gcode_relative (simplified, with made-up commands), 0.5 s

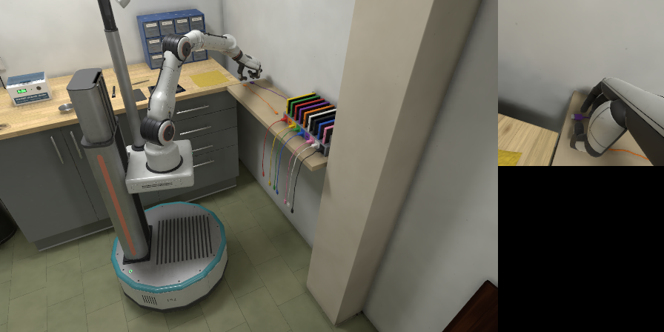R 566 561 926, 2 19 -98, 99 15 5, 14, tips 24 41 155, 25 91 157, 9 62 105, -14 57 94, -30 56 85. Base. Camera 241 -1273 1728, 13 78 -61, 98 -18 -1

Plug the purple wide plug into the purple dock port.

G91 G1 X1.5 Y-1.3 Z-2.3 A-1.9 B-0.4 C6.2 S13.6
